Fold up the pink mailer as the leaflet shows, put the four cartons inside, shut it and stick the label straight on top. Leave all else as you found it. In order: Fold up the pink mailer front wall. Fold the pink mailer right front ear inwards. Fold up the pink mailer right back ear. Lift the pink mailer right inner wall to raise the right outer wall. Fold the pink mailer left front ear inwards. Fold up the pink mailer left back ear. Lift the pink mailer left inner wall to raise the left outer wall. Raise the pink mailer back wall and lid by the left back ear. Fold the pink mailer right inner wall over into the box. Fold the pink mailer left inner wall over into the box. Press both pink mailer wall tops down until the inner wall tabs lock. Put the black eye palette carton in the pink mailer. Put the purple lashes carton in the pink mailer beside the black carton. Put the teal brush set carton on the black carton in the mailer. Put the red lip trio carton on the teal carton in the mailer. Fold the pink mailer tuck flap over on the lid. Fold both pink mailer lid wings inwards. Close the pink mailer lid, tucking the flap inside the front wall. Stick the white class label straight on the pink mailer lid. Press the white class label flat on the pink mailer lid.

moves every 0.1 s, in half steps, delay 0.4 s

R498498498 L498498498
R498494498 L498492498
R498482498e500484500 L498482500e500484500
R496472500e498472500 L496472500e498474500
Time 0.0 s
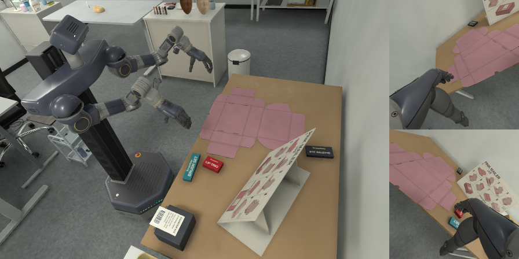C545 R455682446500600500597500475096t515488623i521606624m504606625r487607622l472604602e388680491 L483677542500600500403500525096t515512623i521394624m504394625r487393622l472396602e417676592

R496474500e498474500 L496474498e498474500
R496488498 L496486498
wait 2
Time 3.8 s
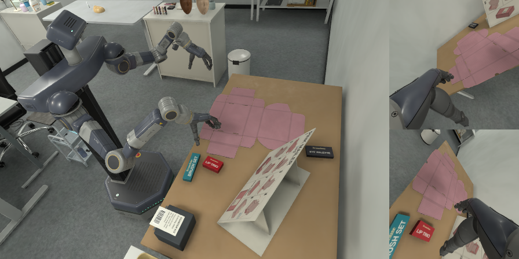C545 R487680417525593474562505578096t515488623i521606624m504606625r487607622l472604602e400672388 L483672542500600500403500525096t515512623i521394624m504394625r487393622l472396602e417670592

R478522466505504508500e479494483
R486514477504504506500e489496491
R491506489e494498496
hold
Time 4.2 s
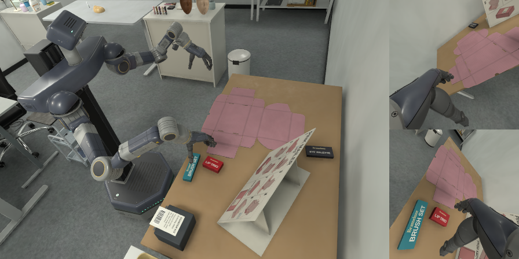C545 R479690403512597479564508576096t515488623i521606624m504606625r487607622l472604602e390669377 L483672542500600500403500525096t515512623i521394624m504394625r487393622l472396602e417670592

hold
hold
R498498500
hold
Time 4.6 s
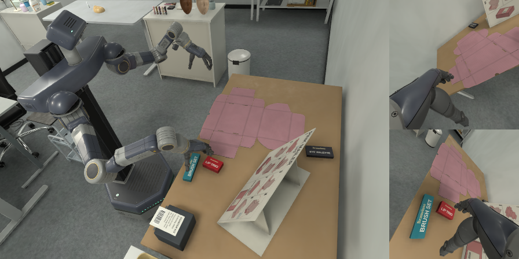C545 R476694398507598482565509575096t515488623i521606624m504606625r487607622l472604602e387668374 L483672542500600500403500525096t515512623i521394624m504394625r487393622l472396602e417670592

hold
R496498500
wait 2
R498498500 L503508490502514498500
L507518482504528498500
L507522480506534498500
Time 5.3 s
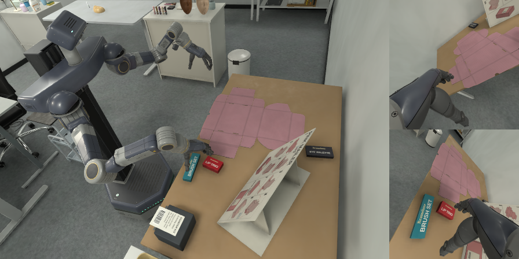C545 R476694398507598482565509575096t515488623i521606624m504606625r487607622l472604602e386668374 L483672542500600500403500525096t515512623i521394624m504394625r487393622l472396602e417670592

L507520478506534496500
L507520478506534496500
L507522480504534498500
L507522482504534498500
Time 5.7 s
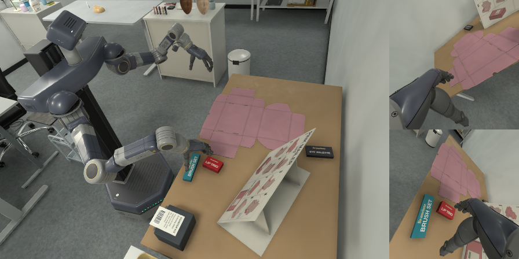C545 R476694398507598482565509575096t515488623i521606624m504606625r487607622l472604602e386668374 L484674540500600502406500535096t515512623i521394624m504394625r487393622l472396602e418672591

L507520480506534496500
L507520480506534496500e509500491
L507520480504532496500e509500491
L507520480504532498500e511502489
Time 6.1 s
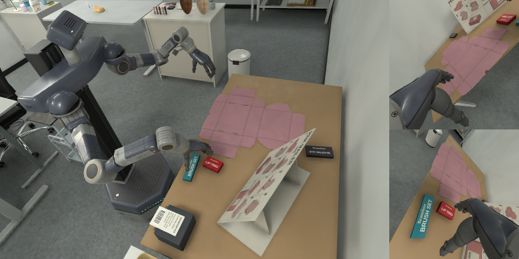C545 R476694398507598482565509575096t515488623i521606624m504606625r487607622l472604602e386668374 L487679536503600506419499558096t515512623i521394624m504394625r487393622l472396602e419674589

L507522480506534498500
L507520480506534496500
L507520478504534496500
L507522480504532498500
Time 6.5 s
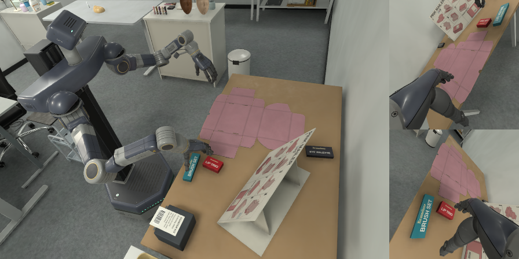C545 R476694398507598482565509575096t515488623i521606624m504606625r487607622l472604602e386668374 L489684531507599509436498577096t515512623i521394624m504394625r487393622l472396602e420675587

L505522480506532498500
L507520482506534496500
L507518482504532496500
L503512490502518498500
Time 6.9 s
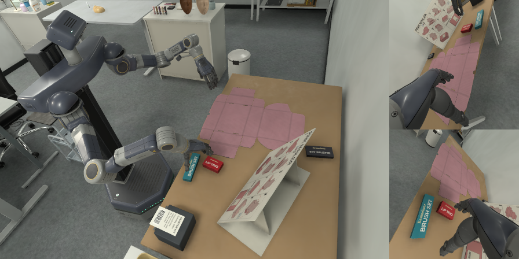C545 R476694398507598482565509575096t515488623i521606624m504606625r487607622l472604602e386668374 L491689527511599510458495591096t515512623i521394624m504394625r487393622l472396602e423676584

hold
L498498500500500500500
hold
hold
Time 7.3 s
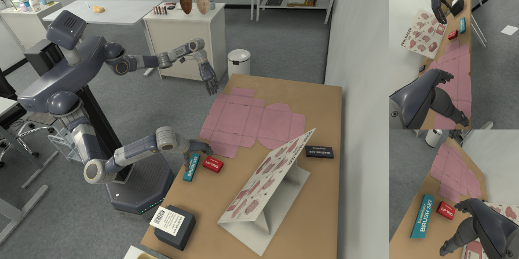C545 R476694398507598482565509575096t515488623i521606624m504606625r487607622l472604602e386668374 L494694523516598511482492598096t515512623i521394624m504394625r487393622l472396602e427676580

B502505498
B507514494
B512524489
R504500506500500500500 B516532485
B520540482
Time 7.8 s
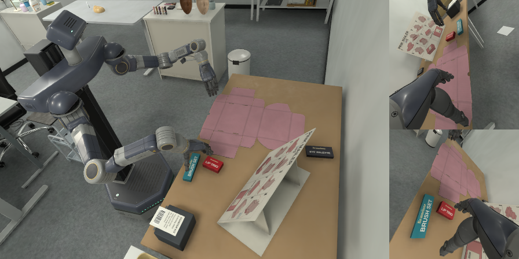C545 R476694398507598482565509575096t515488623i521606624m504606625r487607622l472604602e386668374 L494694522516598511485492598096t515512623i521394624m504394625r487393622l472396602e427676580

B524547479
B526552476
B528556475
B529558474
